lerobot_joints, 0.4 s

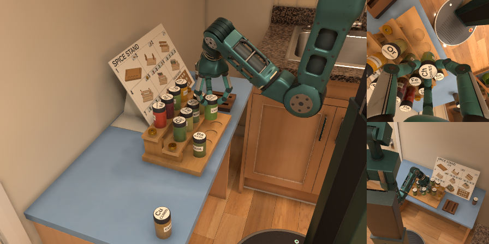R joints 28 -1 126 -31 -97 -139, 324 -190 172, 0 1 -100, -16 99 1, 36, tips 0 -26 152, 23 13 152, -23 13 152. Torso joints 829. Base. Camera 382 666 680, 3 -82 -57, -100 -2 -3
{"j1.pos": 27.5, "j2.pos": -1.3, "j3.pos": 126.3, "j4.pos": -30.9, "j5.pos": -97.4, "j6.pos": -138.6, "grip.pos": 25, "thumb_x.pos": 0.0, "thumb_y.pos": -26.1, "thumb_z.pos": 152.4, "index_x.pos": 23.0, "index_y.pos": 13.3, "index_z.pos": 152.4, "middle_x.pos": -23.3, "middle_y.pos": 13.4, "middle_z.pos": 152.3, "t1.pos": 829.2, "forward.pos": 0.0, "left.pos": 0.0, "turn_left.pos": 0.0}

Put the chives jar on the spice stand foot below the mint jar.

{"j1.pos": 29.7, "j2.pos": -4.0, "j3.pos": 116.6, "j4.pos": -30.8, "j5.pos": -86.2, "j6.pos": -132.7, "grip.pos": 15, "thumb_x.pos": 0.0, "thumb_y.pos": -15.6, "thumb_z.pos": 148.7, "index_x.pos": 8.0, "index_y.pos": 6.3, "index_z.pos": 146.4, "middle_x.pos": -8.6, "middle_y.pos": 5.2, "middle_z.pos": 146.2, "t1.pos": 829.2, "forward.pos": 0.0, "left.pos": 0.0, "turn_left.pos": 0.0}
